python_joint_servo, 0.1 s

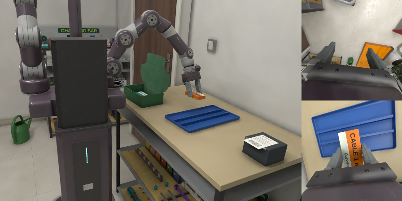R joints 102 25 16 96 -35 35 -83, -104 -617 126, -37 -13 -92, -17 98 -8, 55. L joints -1 -14 17 130 -2 38 7, 318 190 195, 14 2 -99, -7 100 1, 94. Torso joints 692. Base. Camera -1203 133 544, 86 -38 -34, -39 -92 4
right.servo_j([1.776, 0.429, 0.281, 1.681, -0.608, 0.619, -1.451])
right.gripper.move(0.055)
left.servo_j([-0.014, -0.239, 0.294, 2.272, -0.040, 0.672, 0.115])
left.gripper.move(0.094)
torso.move(0.692)
base.move(0.000, 0.000, 0.000)

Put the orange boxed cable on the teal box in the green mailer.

right.servo_j([1.813, 0.255, 0.358, 1.883, -0.689, 0.537, -1.387])
right.gripper.move(0.052)
left.servo_j([-0.013, -0.239, 0.294, 2.271, -0.038, 0.672, 0.113])
base.move(0.000, 0.000, 0.001)
